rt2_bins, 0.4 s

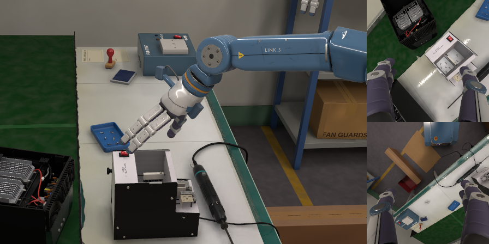R 546 -225 1246, 0 0 -100, 0 100 0, 126, tips 0 -75 146, 12 74 147, -12 74 147. L 670 347 1076, 48 18 -86, -10 -96 -26, 126, tips 0 75 145, 12 -74 147, -12 -74 147. Camera 120 1256 1728, 41 -77 -50, -86 -50 7

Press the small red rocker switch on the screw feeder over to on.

0 128 128 128 128 128 128 0 128 128 128 128 128 128 128 128 128 159 129 114 128 128 128 0 128 128 128 128 128 128 128 128 128
